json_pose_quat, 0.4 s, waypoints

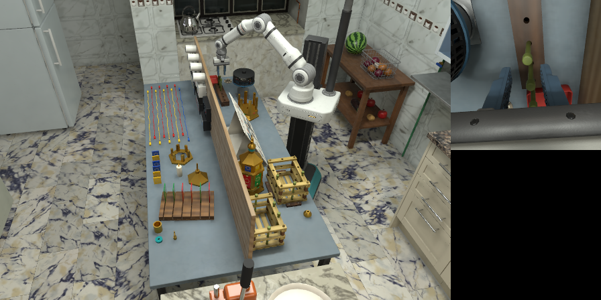R -54 -619 182, 1 0 -100, 61 -80 0, 34. Base. Camera 1992 410 1369, -69 -34 -64, -44 90 0
{"arm": {"position": [-0.054, -0.619, 0.182], "rotation": [0.002, -0.947, -0.320, -0.003], "gripper": 0.034}, "base": [0.000, 0.000, 0.000]}

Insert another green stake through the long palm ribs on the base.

{"arm": {"position": [-0.052, -0.618, 0.142], "rotation": [0.001, -0.948, -0.318, -0.003]}}
